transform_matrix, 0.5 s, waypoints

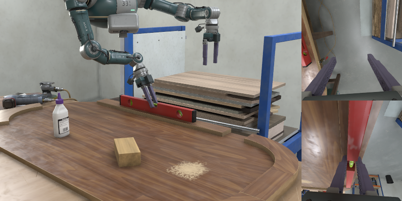R 274 23 76, 50 0 -86, 0 100 0, 22. L 397 295 256, 0 0 -100, 0 100 0, 80. Camera 1313 -1159 500, -65 72 -25, 75 67 0
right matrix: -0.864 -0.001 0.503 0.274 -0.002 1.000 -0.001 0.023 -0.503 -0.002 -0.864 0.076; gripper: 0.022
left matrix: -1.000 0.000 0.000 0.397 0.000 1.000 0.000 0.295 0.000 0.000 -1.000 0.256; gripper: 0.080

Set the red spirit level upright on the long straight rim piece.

right matrix: -0.865 -0.002 0.501 0.274 -0.002 1.000 0.001 0.024 -0.501 -0.001 -0.865 0.074; gripper: 0.056
left matrix: -1.000 0.000 0.000 0.397 0.000 1.000 0.000 0.295 0.000 0.000 -1.000 0.257
